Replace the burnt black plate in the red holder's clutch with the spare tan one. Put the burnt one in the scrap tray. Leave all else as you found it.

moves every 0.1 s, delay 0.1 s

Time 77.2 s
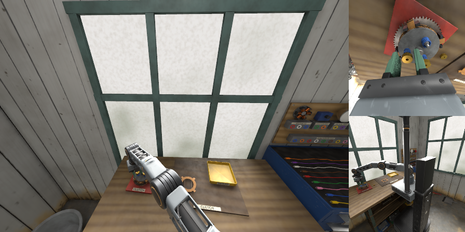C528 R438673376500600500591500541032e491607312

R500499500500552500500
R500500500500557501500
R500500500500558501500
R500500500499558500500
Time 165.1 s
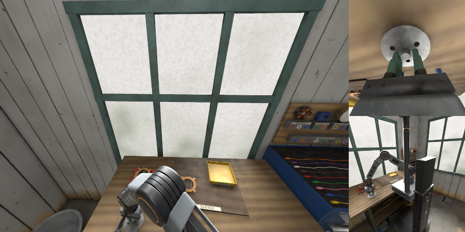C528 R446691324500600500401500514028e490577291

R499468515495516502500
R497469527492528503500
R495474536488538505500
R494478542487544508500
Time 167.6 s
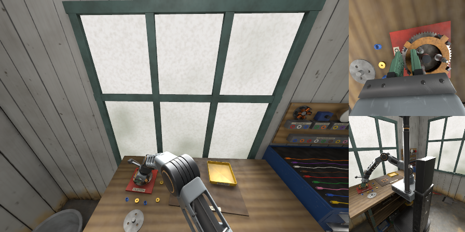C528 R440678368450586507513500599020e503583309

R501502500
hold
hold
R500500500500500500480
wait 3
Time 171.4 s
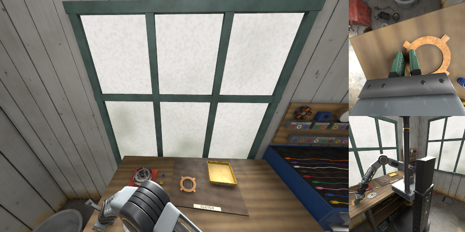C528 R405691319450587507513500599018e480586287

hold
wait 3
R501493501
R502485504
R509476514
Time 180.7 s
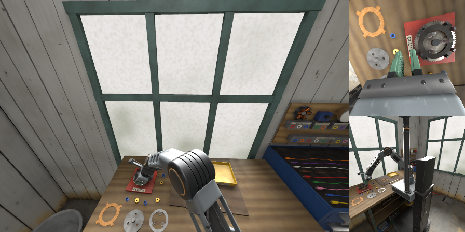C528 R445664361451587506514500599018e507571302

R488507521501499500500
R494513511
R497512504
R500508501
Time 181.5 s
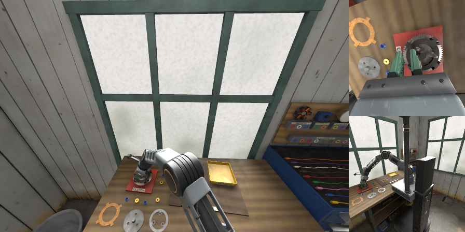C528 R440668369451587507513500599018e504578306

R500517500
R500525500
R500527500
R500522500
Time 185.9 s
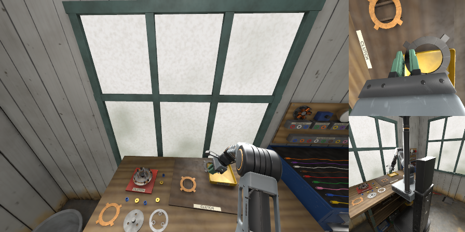C528 R561670376450586507513500599014e560573310

R544513503
R531519502
R516519502
R505515501
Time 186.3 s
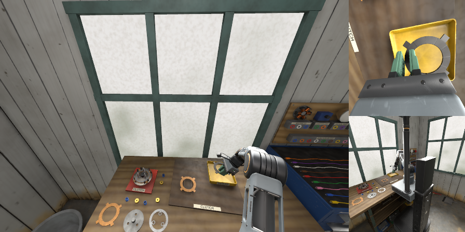C528 R577676377450586507513500599014e570582313

R501509500
hold
hold
hold
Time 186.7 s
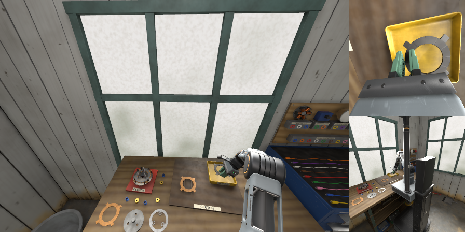C528 R578679377450586507513500599014e572585314

R497503498
R495508497
R496516498
R499520499
R500518500
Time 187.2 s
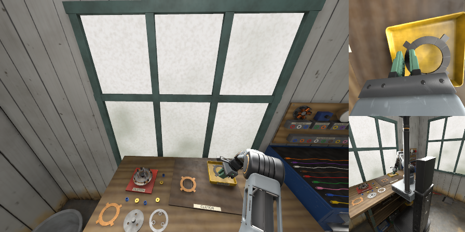C528 R577683376450587507513500599014e572586315

R500512500
R500506500
hold
hold
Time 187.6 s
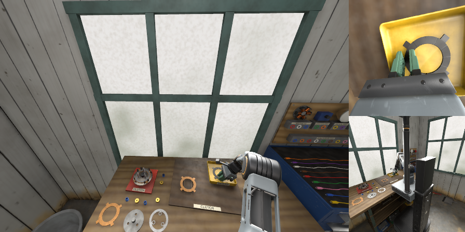C528 R577688376450586507513500599014e572589316

R500501500500501500510
R500501500500501500505
hold
hold
hold
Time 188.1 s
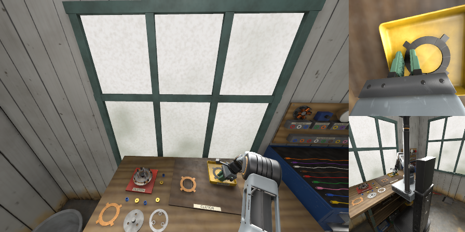C528 R577688376450586507514500599019e572589316

hold
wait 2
R499493499
R496486498
R486480496
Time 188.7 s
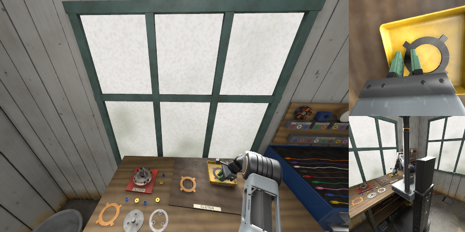C528 R576685376450586507514500599019e572587315

R474480492500499500500
R459484487
R448490482
R443493480
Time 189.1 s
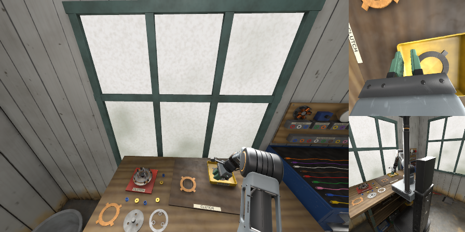C528 R561679371450587507513500599019e563576312

R442494480
R442494480
R442493480
R444493481
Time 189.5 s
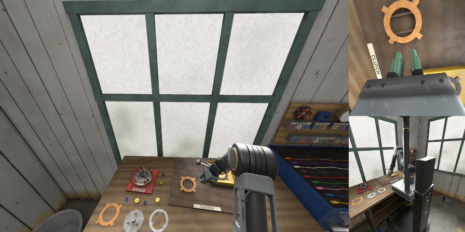C528 R539677364451587507513500599019e554569308

R448495483
R459504486
R471512490
R485516495
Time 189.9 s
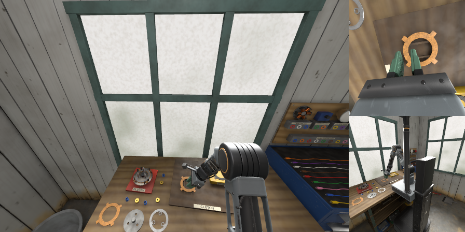C528 R518678357451587507513500599019e542565305

R494515499500499501500
R499509500
R500503500
hold
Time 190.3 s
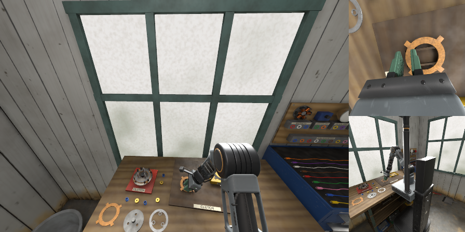C528 R517682356450586506512500599019e541567308

hold
hold
R499506500500501500504
R499512500
R499514500
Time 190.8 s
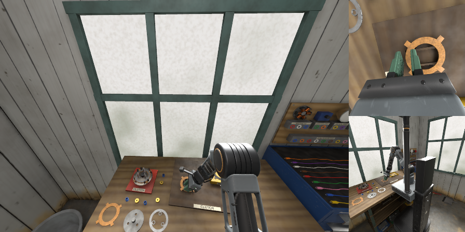C528 R517682357450586507513500599019e541568308

R500511500
R500507499
hold
hold
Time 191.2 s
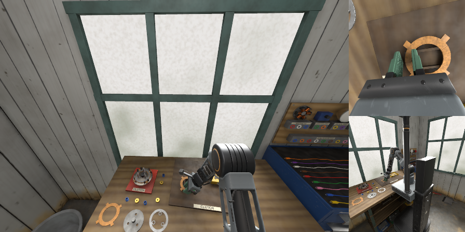C528 R516687356450586507513500599023e541570311

hold
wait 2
R500500500500500499476
hold
R500500500500500500500
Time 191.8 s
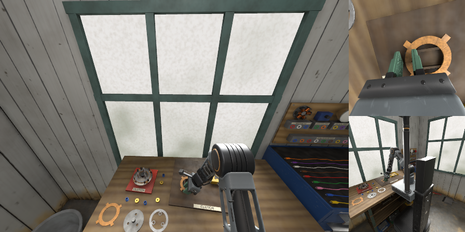C528 R516687356451587507513500599023e541570311

hold
hold
hold
hold
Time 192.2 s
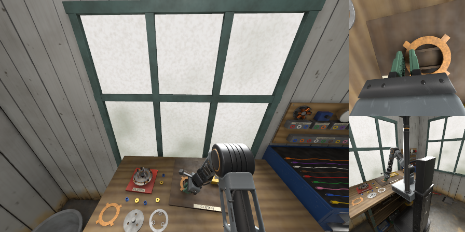C528 R516687356450587507513500599014e541570311

hold
R498492501
R495484501
R482479502
R467478505
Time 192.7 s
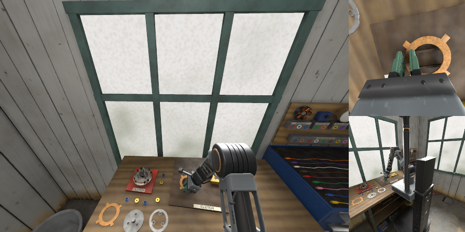C528 R515683357451587507513500599014e540568309

R452479508
R444482508
R441483509
R440483509
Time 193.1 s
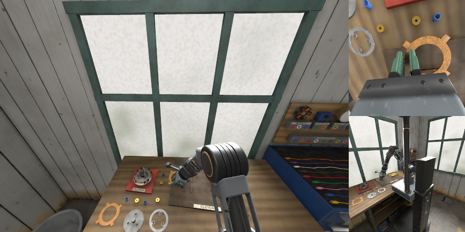C528 R495675360451587506513500599014e531565305

R440483509
R439483509
R439483509500500501500
R441483509
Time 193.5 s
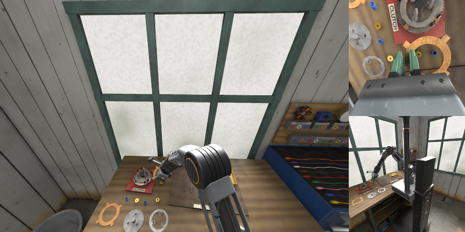C528 R469668364451587506513500599014e520567303

R443484509
R447487508
R458496507
R470506505
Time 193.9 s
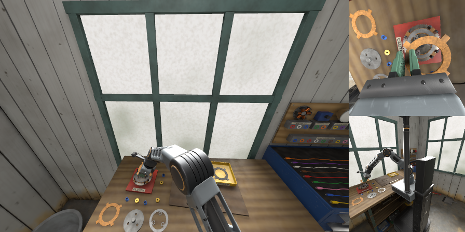C528 R446662367451587506513500599014e510572304

R484513503
R494514502
R500509501
hold
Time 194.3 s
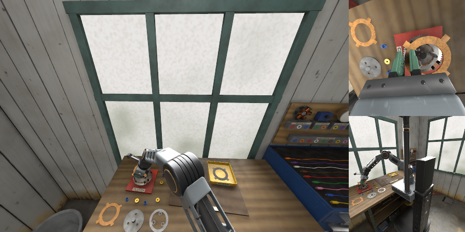C528 R440667368450587506513500599014e505578306

hold
hold
R500507500
R500514500
R500520500
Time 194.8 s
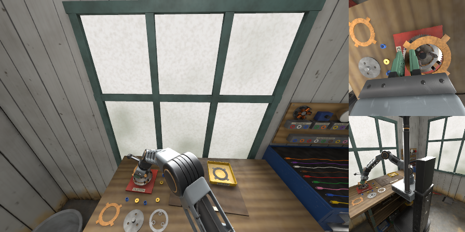C528 R440669369450587506513500599014e504579307

R500521500
R501519500
R500515500
R500511500
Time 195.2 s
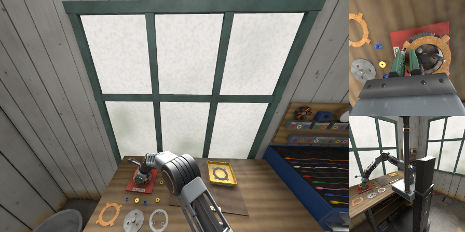C528 R440677368450587506513500599014e503583309

R500510500
hold
hold
hold
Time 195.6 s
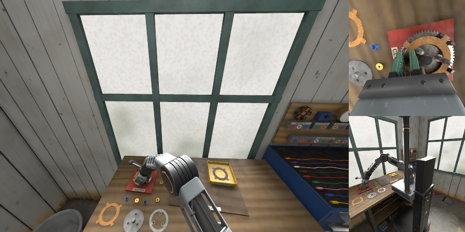C528 R440681369450587506513500599014e502585310

R501500500500500500510
R500500500500500500505
hold
R500500500
hold
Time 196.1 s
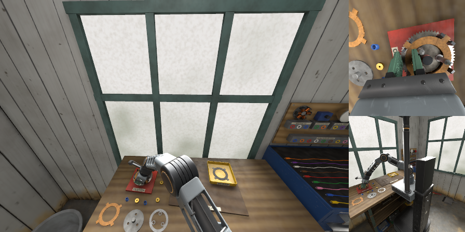C528 R440681369450587506513500599023e502585310

hold
hold
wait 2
R500494500
R500485500
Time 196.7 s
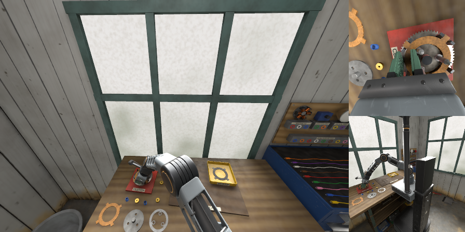C528 R440681369450587506513500599019e502585310

R500472499
R501465498
R504468493
R509478485
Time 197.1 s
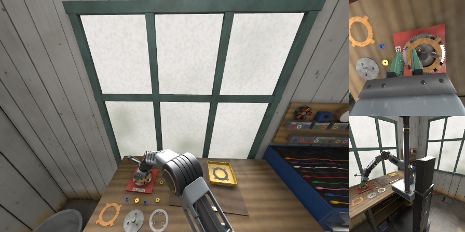C528 R440669368450587507513500599019e504580307

R516491473
R522503463
R526510456500501500500
R527513453
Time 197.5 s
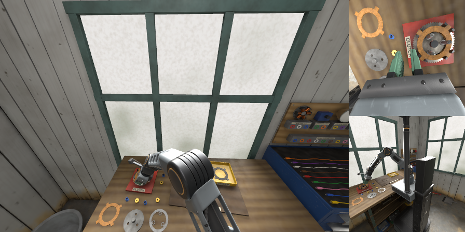C528 R449667353450586507514500599019e509567298

R528513451
R529513451
R529514451
R528514451
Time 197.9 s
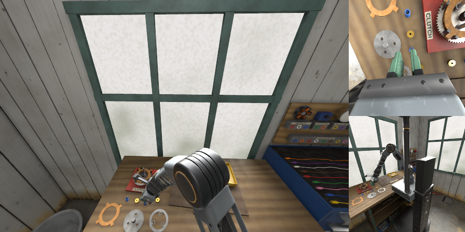C528 R461673333450586507514500599019e514560290

R528514452499501500500
R526514455
R521519465
R514523476500500499500
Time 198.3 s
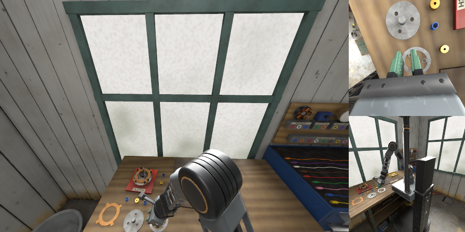C528 R470678316450586508516500599019e515557286

R507522488
R503516495
R501509499
hold
